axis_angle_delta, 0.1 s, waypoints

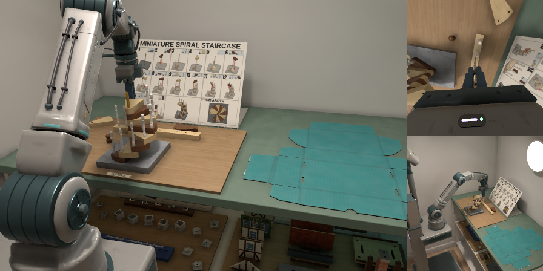R 654 124 126, -1 0 -100, 98 21 -1, 6. Camera -319 -363 511, 87 22 -44, 23 -97 -3

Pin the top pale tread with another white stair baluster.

position: -1.9 -1.0 5.8; rotation: 0.70 -0.69 -0.19 0.5; gripper: 0.6
